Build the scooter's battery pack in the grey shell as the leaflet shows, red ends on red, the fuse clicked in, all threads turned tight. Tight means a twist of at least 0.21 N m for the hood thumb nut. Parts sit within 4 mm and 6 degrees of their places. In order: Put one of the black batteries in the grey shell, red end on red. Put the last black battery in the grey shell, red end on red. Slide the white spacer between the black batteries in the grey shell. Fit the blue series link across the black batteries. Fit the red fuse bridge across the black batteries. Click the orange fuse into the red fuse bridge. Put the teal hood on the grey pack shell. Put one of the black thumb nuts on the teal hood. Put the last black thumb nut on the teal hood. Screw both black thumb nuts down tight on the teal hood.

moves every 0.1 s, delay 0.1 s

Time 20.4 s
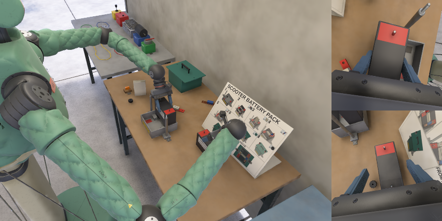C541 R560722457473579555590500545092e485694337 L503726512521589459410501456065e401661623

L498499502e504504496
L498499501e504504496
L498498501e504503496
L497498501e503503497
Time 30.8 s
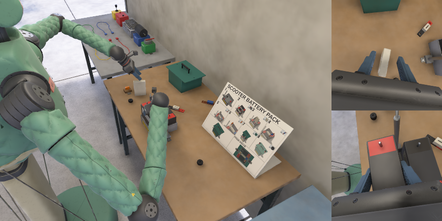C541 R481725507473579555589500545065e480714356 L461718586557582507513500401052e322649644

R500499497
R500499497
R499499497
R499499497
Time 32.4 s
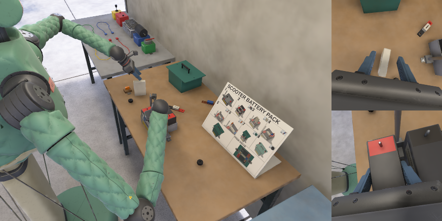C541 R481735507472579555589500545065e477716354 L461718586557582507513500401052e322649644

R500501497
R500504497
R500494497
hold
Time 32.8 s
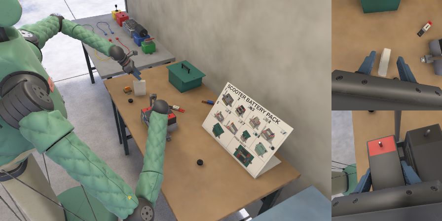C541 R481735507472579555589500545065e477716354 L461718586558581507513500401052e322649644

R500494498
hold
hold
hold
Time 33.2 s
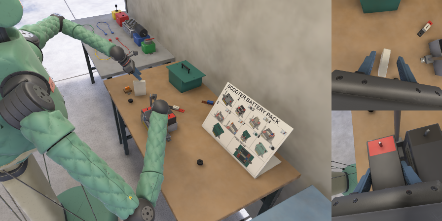C541 R481735507473579555589500545065e477716354 L461718586557582507513500401052e322650644

L501505499
L504513499500501500500
L506517498
L505517498
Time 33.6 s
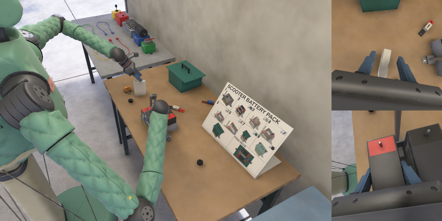C541 R481735507472579555589500545065e477716354 L463722586557582507512500401052e323651644

L504515499
L503511499
hold
L500500499
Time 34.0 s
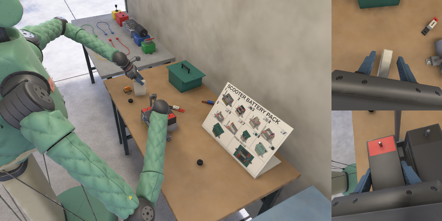C541 R481735507472579555589500545065e477716354 L465728586557582507512500401052e326654643

hold
R499499499500500500510 L500498499500500500460
R499499499500500500509 L500498499500500500460
L499498499501500500460
L499499499501500500475
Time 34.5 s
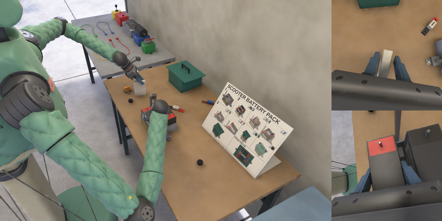C541 R481735507472579555589500545065e477716354 L465728586557582506512500401035e326655643

hold
hold
hold
hold
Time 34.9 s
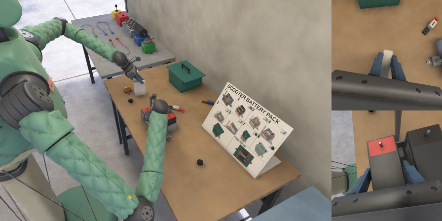C541 R481735507473579555589500545074e477716354 L464728586557582507512500401021e326655643

hold
R500488499 L500488498
R500476499 L501476498500502500500
R500468498 L501462495500507500500e501483503
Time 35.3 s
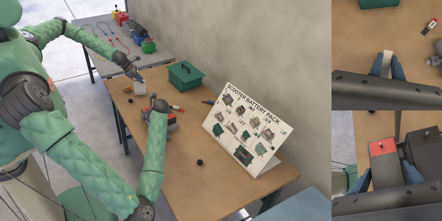C541 R481732507472579555589500545074e477716354 L465725586558581507511500401021e326654643

R500468497500500500480 L501456492500511500500e500478504
R505462492498498497500 L503448487500515500500
R512459486496497495500 L505447482500517501500
R523466476494495493500 L508450475500517501500
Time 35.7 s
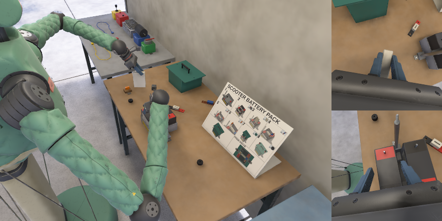C541 R482718505474581553589498547056e482711356 L466707582558582497494500400021e325646645

R532477467492494492500 L512453468500517501500
R539489459491494492500 L514457462500518501500
R539499458492494492500 L516464457500518501500e541493501
R539507457492493492500 L517470453500517501500e547493500
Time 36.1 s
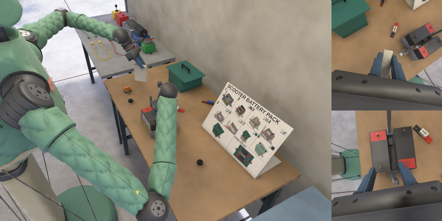C541 R494710493479588543585495553054e490698350 L470690571554583485472500404021e333641646

R539511458491493492500 L518476451500517501500
R539514459491493492500 L519482449500518501500
R538516461491493493500 L519488449500517500500
R538518459491493493500 L519492446500517500500e558505489
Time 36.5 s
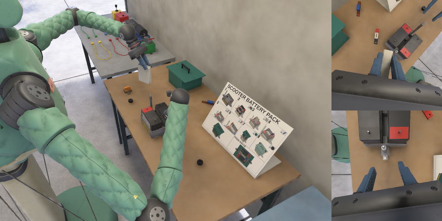C541 R512716474486595528577493563054e490689339 L479680549546584470446500416021e352639644

R538519460491493493500 L519495447501517500500e559504486
R537519461491493493500 L518498447501517501500e560503483
R537521460490493493500 L519503447501518501500e560507480
R536522462490493494500 L518508450500518500500e554512478
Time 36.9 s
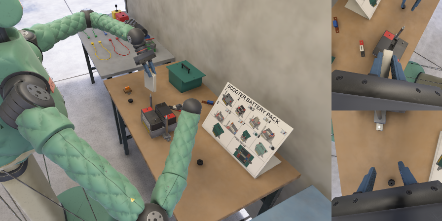C541 R529725457493599514570495572054e489682332 L487679526536584461427500432021e376640639

R534523464490493494500 L517515453500517500500e550514477
R528524470492495495500 L513525460500515500500
R522523476495497497500 L509532469500513500500
R514520485498498498500 L505536481500508500500
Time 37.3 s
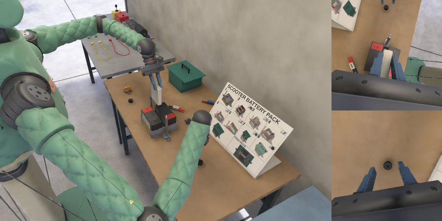C541 R542736443499600501563500578054e488679328 L494688507526585454413500451021e396645630

R508518491 L502538490
R502510497 L499535497
L499531500
L498530501e501515495
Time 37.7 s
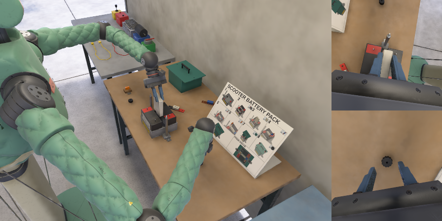C541 R546742439500600500562500579054e487680327 L495703503523585452410500456021e401654625

L498529501
R499499500 L499525500
L499521500
L499512500
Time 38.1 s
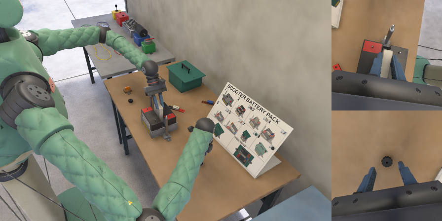C541 R546742439500600500562500579054e486680327 L495716503523585453410500456021e400660624

hold
hold
hold
hold
L498498501
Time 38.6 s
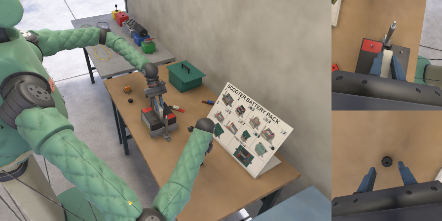C541 R546742439500600500562500579054e486680327 L495718503523585453410500455021e399662624

R498498502 L498498502
L498498502
hold
L498499501
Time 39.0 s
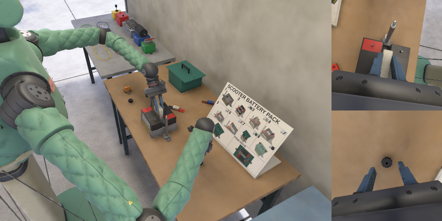C541 R546742439500600500562500579054e487680327 L495718503523585453411500455021e399662624

hold
hold
L499500499501500500500
L499502499502500500500
L499504498502500500500
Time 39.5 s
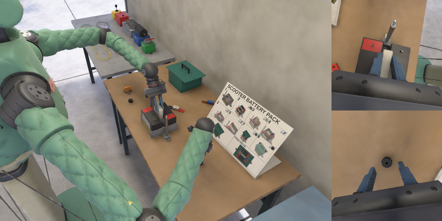C541 R546742439500600500562500579054e487680327 L495718503523585453410500455021e399662624

L499504498502500500500
L499504498502500501500
L500503498
L500502497501500500500
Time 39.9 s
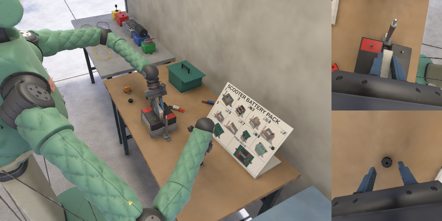C541 R546742439500600500562500579054e487680327 L495720502523587456410501455021e401662623

L499501499500500499500
L498500502497500498500
L497499504496500498500
L496499505496500497500
